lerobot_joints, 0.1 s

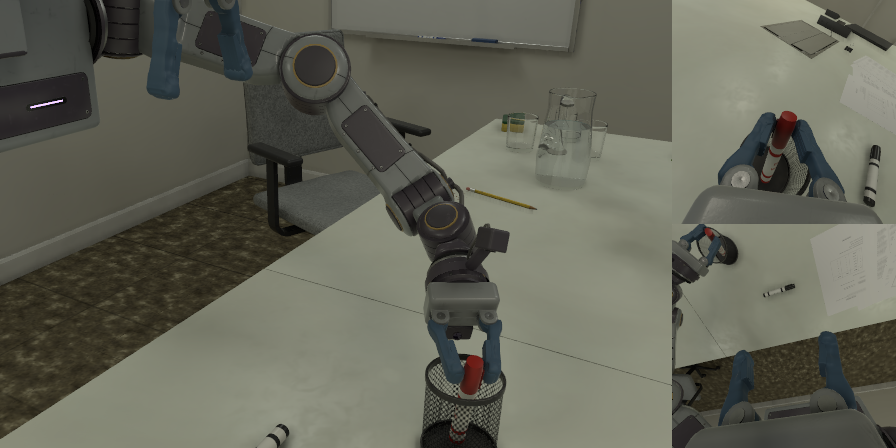R joints 154 -10 48 81 42 -70 7, 368 3 410, 0 0 -100, 0 -100 0, 72. L joints 79 26 31 47 -44 -23 -68, 561 149 122, 48 -78 -40, -85 -53 0, 19. Torso joints 498. Camera 719 -397 503, -46 80 -39, 86 50 1
{"right_j1.pos": 153.6, "right_j2.pos": -9.5, "right_j3.pos": 48.0, "right_j4.pos": 80.7, "right_j5.pos": 41.8, "right_j6.pos": -69.7, "right_j7.pos": 7.3, "right_grip.pos": 100, "left_j1.pos": 79.2, "left_j2.pos": 25.5, "left_j3.pos": 31.4, "left_j4.pos": 47.4, "left_j5.pos": -44.4, "left_j6.pos": -23.0, "left_j7.pos": -67.9, "left_grip.pos": 26, "t1.pos": 498.4}

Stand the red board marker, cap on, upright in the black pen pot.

{"right_j1.pos": 153.6, "right_j2.pos": -9.5, "right_j3.pos": 48.0, "right_j4.pos": 80.7, "right_j5.pos": 41.8, "right_j6.pos": -69.6, "right_j7.pos": 7.3, "right_grip.pos": 100, "left_j1.pos": 78.6, "left_j2.pos": 25.3, "left_j3.pos": 31.7, "left_j4.pos": 46.9, "left_j5.pos": -44.4, "left_j6.pos": -23.0, "left_j7.pos": -67.9, "left_grip.pos": 0, "t1.pos": 498.4}
